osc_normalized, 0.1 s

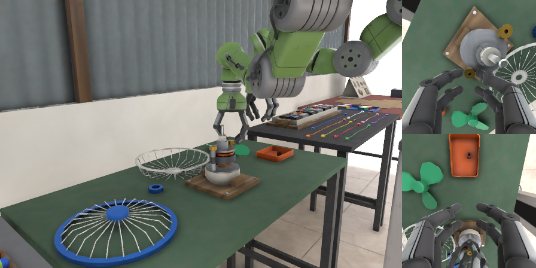R 410 -211 946, 0 0 -100, -100 0 0, 27, tips 18 -22 146, 18 22 146, -18 22 146, -18 -22 147. L 422 -52 897, 0 0 -100, 81 59 0, 23, tips 19 19 146, 18 -19 146, -18 -19 147, -18 18 147. Base. Camera -145 733 1143, 65 -73 -23, -75 -66 -1

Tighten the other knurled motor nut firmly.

[0.000, 0.000, 0.000, 0.000, 0.000, 0.000, 0.57, 0.000, 0.000, 0.000, 0.000, 0.000, 0.000, 0.000, 0.000, 0.000, 0.000, 0.000, 0.000, 0.002, 0.001, -0.002, 0.000, 0.001, 0.025, 0.74, 0.000, -0.011, 0.000, 0.000, 0.014, 0.000, 0.000, 0.012, 0.000, 0.000, -0.012, 0.000, 0.000, 0.000, 0.000]
